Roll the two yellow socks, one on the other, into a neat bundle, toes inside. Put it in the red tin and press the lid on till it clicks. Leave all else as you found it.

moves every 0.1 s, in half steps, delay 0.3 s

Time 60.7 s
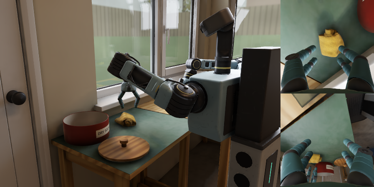C514 R559588550467593484542499409080t518452631i519548631m481548631r481452631e652543575 L488591546501600499400501495055t518536631i519464631m481464631r481536631e486528470

L490500508 B494500500
L493500505
L496498501
hold
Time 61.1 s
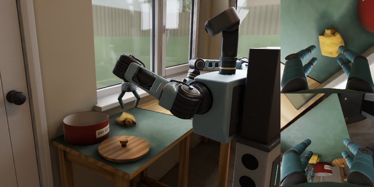C514 R562588547467593484542499409080t518452631i519548631m481548631r481452631e655543572 L488591547501600499400501495055t518536631i519464631m481464631r481536631e491531470

hold
hold
L501502496500498500500t500503500i500497500m500497500r500503500
L498508498500496500500t500505500i500495500m500494500r500506500
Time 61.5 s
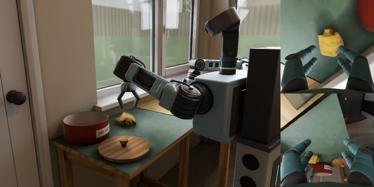C514 R562588547467593484542499409080t518452631i519548631m481548631r481452631e655543571 L487591547501600499400501495055t518536631i519464631m481464631r481536631e491531471

L497512497500496500500i500495500m500495500r500505500
L497512497500494500500t500505500i500494500m500495500r500505500
L497512495t500504500m500496500r500504500
L497512495500494500500t500505500i500494500m500494500r500506500
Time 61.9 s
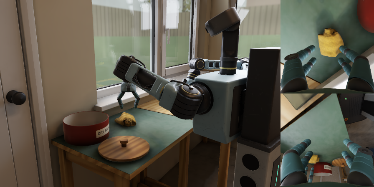C514 R563588547467593484542499409080t518452631i519548631m481548631r481452631e656543571 L487592547501600499400500493062t518539631i519461631m481461631r481539631e491531471

L497512495502494500500i500496500
L497512497502494500500t500505500i500495500m500494500r500506500
L497512497i500496500m500496500
L497512497500494500500t500505500i500495500m500495500r500505500
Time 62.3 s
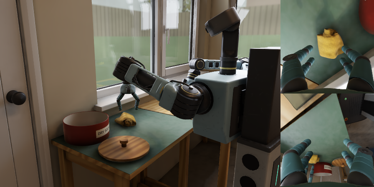C514 R563588547467593484542499409080t518452631i519548631m481548631r481452631e656543571 L487594547501600499400500490073t518544631i519456631m481456631r481544631e491532471

L497512497i500496500
L497512497500494500500t500505500i500494500m500495500r500505500
L497512495500494500500i500496500
L497512495t500505500i500495500m500494500r500505500
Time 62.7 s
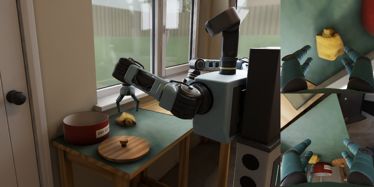C514 R563588547467593484542499409080t518452631i519548631m481548631r481452631e656543571 L486596547500600500401500487083t518550632i519451631m481451631r481550632e490533470

L497512495500494500500i500496500m500496500
L497512497t500505500i500494500m500494500r500506500
L497512497502494500500i500496500
L497512497502494500500t500505500i500495500m500495500r500505500
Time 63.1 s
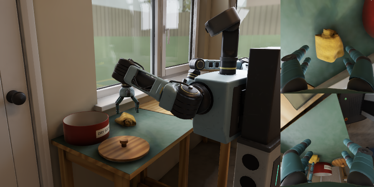C514 R563588547467593484542499409080t518452631i519548631m481548631r481452631e656543571 L485599546500600500401500484093t518555632i519446631m481445631r481554632e490534470

L497512497
L497514497500494502500t500505500i500495500m500495500r500505500
L497516497m500497500
L498520498500494500500t500504500i500496500m500496500r500504500
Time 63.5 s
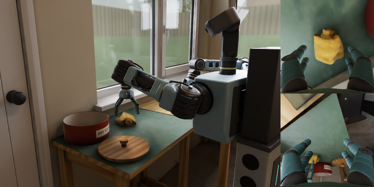C514 R563588547467593484542499409080t518452631i519548631m481548631r481452631e656543571 L485601546500600500402500481103t518560632i519441631m481440631r481560632e489535470

L499530496e500510502
L499542496500496500500e501514506
L499552496
L500556498
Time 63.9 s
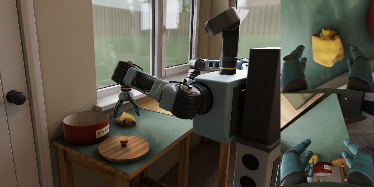C514 R563588547467593484542499409080t518452631i519548631m481548631r481452631e656543571 L484604546500600500402500478112t518565631i519435631m481436631r481565631e489537471

L500542498
hold
hold
Lt500498500i500502500m500502500r500499500
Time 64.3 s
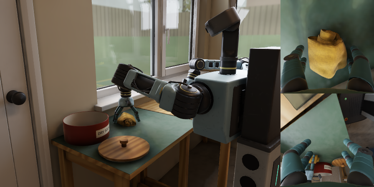C514 R563588547467593484542499409080t518452631i519548631m481548631r481452631e656543571 L484612546500600500403500476112t518566631i519434631m481434631r481566631e489540472

Lt500493502i500510503m500510503r500490503
Lt500498500i500502500m500502500r500498500
Lt500493502i500512503m500512503r500488503
Lt500485503i500524504m500524504r500476504
Lt500480503i500531503m500531503r500469503
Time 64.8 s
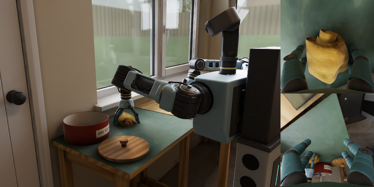C514 R563588547467593484542499409080t518452631i519548631m481548631r481452631e656543571 L484615546500600500403500476111t518564632i519437632m481436632r481564632e489541472

Lt500480501i500531500m500532500r500469500
Lt500481499i500531496m500532496r500468496
Lt500488498i500520495m500520495r500479495
Lt500478491i500522488m500523488r500477488
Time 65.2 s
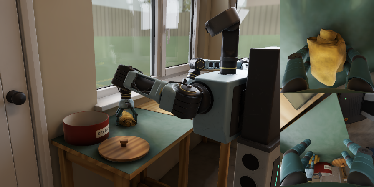C514 R563588547467593484542499409080t518452631i519548631m481548631r481452631e656543571 L484614546500600500403500476078t518549635i519455636m481455636r481545636e489541472

Lt500471491i500522489m500523489r500476489
Lt500480495i500513494m500514494r500485494
Lt500508503i500487504m500490503r500509503
Lt500533504i500464505m500466504r500534504
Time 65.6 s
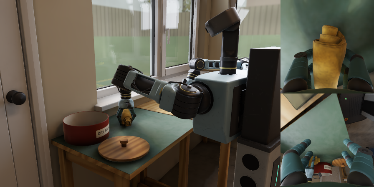C514 R562588547467593484542499409080t518452631i519548631m481548631r481452631e655543571 L484614546500600500403500476028t518528633i519484631m481484631r481517631e489541472

Lt500539501i500457502m500459501r500541501
Lt500534498i500464499m500462498r500538498
Lt500516497i500481498m500472495r500524496
Lt500503499i500493499m500491498r500508498
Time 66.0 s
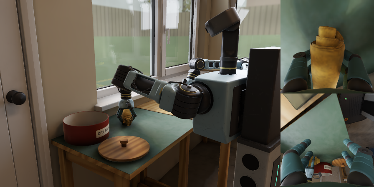C514 R563588547467593484542499409080t518452631i519548631m481548631r481452631e656543571 L484614546500600500403500476032t518527632i519478631m481477632r481523632e489541472

Lm500501500r500499500
Lt500496501i500505501m500508502r500493502
Lt500487502i500520502m500522503r500479503
Lt500495501i500507501m500509502r500492501
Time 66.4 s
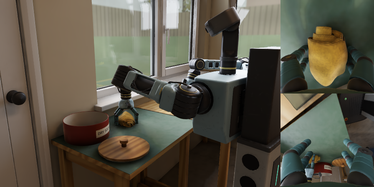C514 R563588547467593484542499409080t518452631i519548631m481548631r481452631e656543571 L484615546500600500403500476097t518558631i519445631m481440630r481558630e489541472

Lt500487500i500519500m500521500r500480500
Lt500498499i500503499m500503499r500498499
Lt500488499i500518498m500518498r500483498
Lt500481497i500525494m500525494r500476494
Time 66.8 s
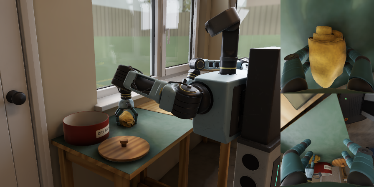C514 R563588547467593484542499409080t518452631i519548631m481548631r481452631e656543571 L484615546500600500403500476077t518548632i519455633m481454633r481545633e489541472

Lt500485498i500518496m500519496r500482496
Lt500494499i500508498m500508498r500492498
Lt500506501i500491502m500491502r500509502
Lt500514502i500480503m500480503r500519503
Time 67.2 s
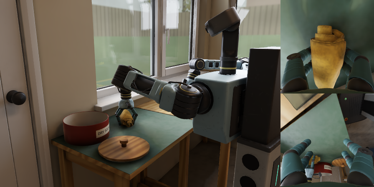C514 R563588547467593484542499409080t518452631i519548631m481548631r481452631e656543571 L484615546500600500403500476048t518536631i519471631m481470631r481530631e489541472

Lt500514501i500478502m500478502r500521502
hold
hold
hold
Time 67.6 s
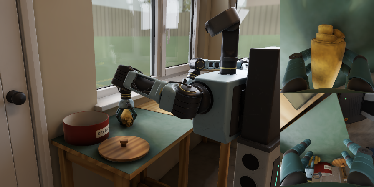C514 R563588547467593484542499409080t518452631i519548631m481548631r481452631e656543571 L484615546500600500403500476048t518535631i519471631m481471631r481530631e489541472

hold
Lt500496500i500506500m500507500r500494500
Lt500486499i500521498m500521498r500479498
Lt500477497i500535493m500535493r500465493
Lt500477496i500532492m500532492r500468492
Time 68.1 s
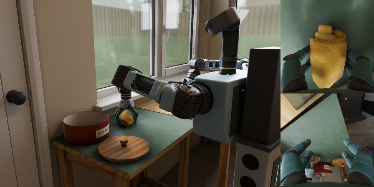C514 R563588547467593484542499409080t518452631i519548631m481548631r481452631e656543571 L484615546500600500403500476072t518544631i519456631m481456631r481544631e489541472

Lt500487497i500518494m500518494r500482494
Lt500503500i500496501m500496501r500504501
Lt500515502i500479504m500480504r500520504
Lt500517502i500475504m500476504r500523504
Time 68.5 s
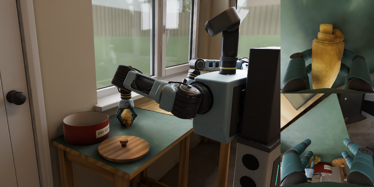C514 R563588547467593484542499409080t518452631i519548631m481548631r481452631e656543571 L484615546500600500403500476024t518524629i519484627m481484627r481517627e489541472

Lt500515502i500477503m500478503r500522503
Lt500506501i500489501m500489501r500511501
Lm500496500r500504500
hold
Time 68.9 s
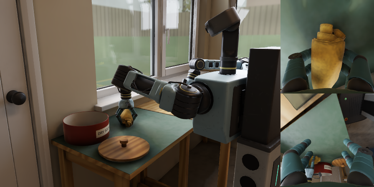C514 R563588547467593484542499409080t518452631i519548631m481548631r481452631e656543571 L484615546500600500403500476046t518534630i519471630m481471630r481529630e489541472

Lt500495500i500508500m500508500r500493500
Lt500484498i500524496m500524496r500476496
Lt500474494i500539489m500539489r500461489
Lt500475493i500535488m500535488r500465488
Lt500486496i500520492m500519492r500481492
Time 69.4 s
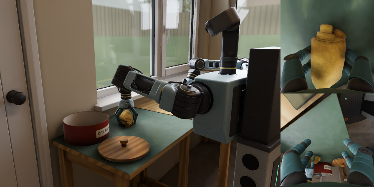C514 R563588547467593484542499409080t518452631i519548631m481548631r481452631e656543571 L484615546500600500403500476062t518539631i519461631m481462631r481539631e489541472

Lt500501501i500498501m500499500r500500501
Lt500512503i500483505m500484504r500515504
Lt500515503i500478505m500479505r500520504
Lt500514503i500479504m500479504r500521503
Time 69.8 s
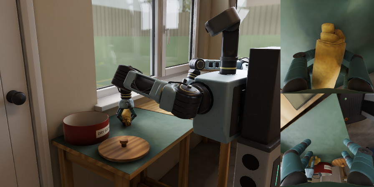C514 R563588547467593484542499409080t518452631i519548631m481548631r481452631e656543571 L484614546500600500403500476013t518518627i519489625m481488626r481513626e489541472

Li500487502m500488502r500513502
Lt500502500i500496500m500496500r500504500
Lt500499500
Lt500495499i500508499m500507499r500493499
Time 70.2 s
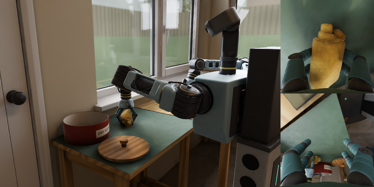C514 R563588547467593484542499409080t518452631i519548631m481548631r481452631e656543571 L484615546500600500403500476047t518533631i519470631m481470631r481530631e489541472

Lt500484497i500524495m500524495r500477495
Lt500475493i500537487m500538487r500463487
Lt500476493i500533487m500534487r500466487
Lt500487497i500516495m500516495r500484495
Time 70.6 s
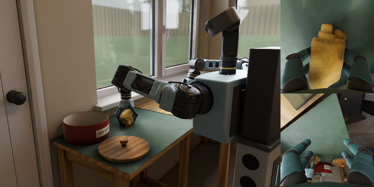C514 R563588547467593484542499409080t518452631i519548631m481548631r481452631e656543571 L484615546500600500403500476048t518532631i519469631m481469631r481532630e489541472

Lt500495500i500505500m500507499r500493499
Lt500497500i500504500m500505499r500494499
Lt500502501i500498501m500498501r500501501
Lt500507502i500490503m500490503r500509503
Lt500509502i500488503m500488503r500512503
Lt501507502i500489503m500488503r500511503
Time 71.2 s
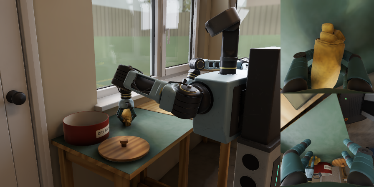C514 R563588547467593484542499409080t518452631i519548631m481548631r481452631e656543571 L484614546500600500403500476013t518516629i519487628m481488628r481514628e489541472

Lt501505501i500492501m500492501
Lt500497499i500505499m500505499r500496499
Lt500490498i500517496m500517496r500484496
Lt500482494i500528490m500528490r500473490
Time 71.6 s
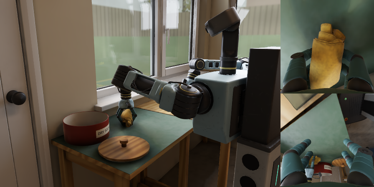C514 R563588547467593484542499409080t518452631i519548631m481548631r481452631e656543571 L484615546500600500403500476033t518525631i519476631m481476631r481524631e489541472

Lt500481493i500529487m500529487r500471487
L498478498t500489497i500516494m500516494r500484494
L498440498t500495500i500508498m500508498r500491498
L500404498t500498500i500504499m500504499r500495499e508458492
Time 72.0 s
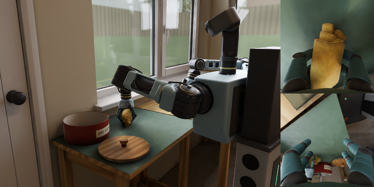C514 R563588547467593484542499409080t518452631i519548631m481548631r481452631e656543571 L484615546500600500403500476022t519521630i519483630m481483630r481517629e489541472

L501384496t500498501i500503500m500503500r500497500e510452490
L501378496t500499500i500502500m500501500r500498500e514454493
L497378495t500499500i500501500m500500501r500499500e517456496
L485388484t500499500i500501500r500499500e512460492
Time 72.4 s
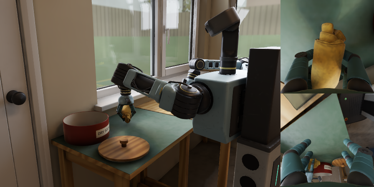C514 R562588547467593484542499409080t518452631i519548631m481548631r481452631e656543571 L484607546500600500403500476012t519516629i519488629m481488629r481513629e489538471

L466402466t500499500i500501500m500500501r500500501e501464476
L442426445t500500501i500500501r500501500e484476460
L422456428m500500499e471488445
L409480419t500499500i500501500m500501500e466498439
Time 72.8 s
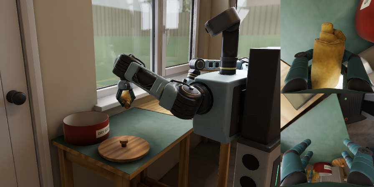C514 R563588547467593484542499409080t518452631i519548631m481548631r481452631e656543571 L483586546500600500403500476016t519517630i519486630m481486630r481514630e491529469

L406494416r500499500e467504437
L406498414m500501500e468508438
L406500414e473510443
L406500414e477512448
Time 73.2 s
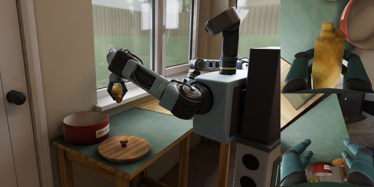C514 R563588547467593484542499409080t518452631i519548631m481548631r481452631e656543571 L471576535500600500403500476019t519518631i519484631m481485631r481516630e487526460

L406500414r500499500e482512453
L406498414e484512460
L406498414e487514466
L423498430e491512477
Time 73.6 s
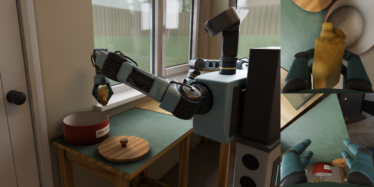C514 R563588547467593484542499409080t518452631i519548631m481548631r481452631e656543571 L454576521500600500403500476018t519518631i519484631m481485631r481516631e482527449

L454500457
hold
hold
hold
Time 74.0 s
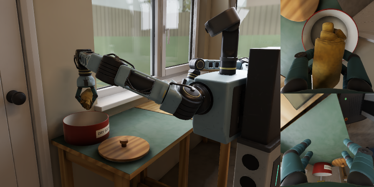C514 R562588547467593484542499409080t518452631i519548631m481548631r481452631e656543571 L438576507500600500403500476018t519518631i519484631m481485631r481516631e479529442

hold
hold
hold
L504498499
